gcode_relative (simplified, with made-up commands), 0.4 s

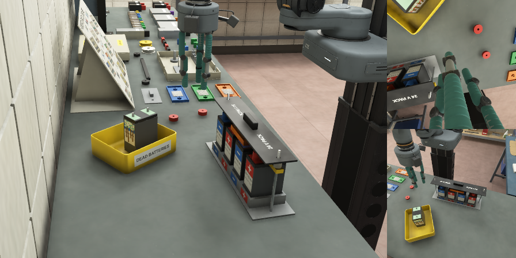R 533 117 160, -1 0 -100, 55 -84 0, 42. Camera 779 1178 561, -20 -87 -45, -98 21 4

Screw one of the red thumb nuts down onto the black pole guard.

G91 G1 X28.5 Y-73.2 Z-48.0
